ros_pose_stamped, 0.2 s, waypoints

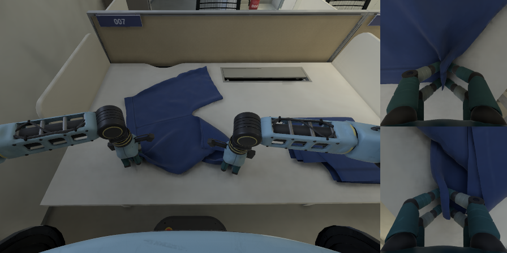R 339 -142 765, 0 0 -100, 95 -30 0, 0, tips 18 -9 129, 19 7 128, -19 8 129, -19 -8 129. L 363 204 765, 0 0 -100, -97 -24 -1, 1, tips 18 9 129, 19 -9 128, -19 -8 128, -19 8 129. Base. Head 0 55. Camera 125 0 1309, 57 0 -82, 0 -100 0
right_pose: {position: {x: 0.3390, y: -0.1417, z: 0.7646}, orientation: {x: 0.808, y: 0.590, z: -0.002, w: 0.001}}
right_gripper: {position: 0.0000}
right_thumb: {thumb_x: 0.0183, thumb_y: -0.0092, thumb_z: 0.1290}
right_index: {index_x: 0.0186, index_y: 0.0068, index_z: 0.1280}
right_middle: {middle_x: -0.0186, middle_y: 0.0078, middle_z: 0.1287}
right_ring: {ring_x: -0.0186, ring_y: -0.0077, ring_z: 0.1292}
left_pose: {position: {x: 0.3629, y: 0.2040, z: 0.7645}, orientation: {x: -0.786, y: 0.618, z: -0.001, w: 0.002}}
left_gripper: {position: 0.0013}
left_thumb: {thumb_x: 0.0184, thumb_y: 0.0090, thumb_z: 0.1291}
left_index: {index_x: 0.0186, index_y: -0.0085, index_z: 0.1281}
left_middle: {middle_x: -0.0186, middle_y: -0.0077, middle_z: 0.1285}
left_ring: {ring_x: -0.0186, ring_y: 0.0076, ring_z: 0.1286}
base: {forward: 0.0000, left: 0.0000, turn_left: 0.000}
head: {pan: 0.000, tilt: 0.962}

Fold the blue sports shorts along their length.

right_pose: {position: {x: 0.3399, y: -0.1455, z: 0.7712}, orientation: {x: 0.802, y: 0.597, z: 0.001, w: 0.003}}
right_thumb: {thumb_x: 0.0183, thumb_y: 0.0146, thumb_z: 0.1141}
right_index: {index_x: 0.0186, index_y: -0.0259, index_z: 0.1031}
right_middle: {middle_x: -0.0186, middle_y: -0.0267, middle_z: 0.1020}
right_ring: {ring_x: -0.0186, ring_y: 0.0277, ring_z: 0.1014}
left_pose: {position: {x: 0.3627, y: 0.2042, z: 0.7690}, orientation: {x: -0.786, y: 0.618, z: 0.000, w: 0.002}}
left_gripper: {position: 0.0000}
left_thumb: {thumb_x: 0.0185, thumb_y: -0.0156, thumb_z: 0.1135}
left_index: {index_x: 0.0186, index_y: 0.0253, index_z: 0.1033}
left_middle: {middle_x: -0.0186, middle_y: 0.0259, middle_z: 0.1028}
left_ring: {ring_x: -0.0186, ring_y: -0.0263, ring_z: 0.1026}
base: {forward: 0.0000, left: 0.0001, turn_left: 0.000}
head: {pan: 0.000, tilt: 0.960}
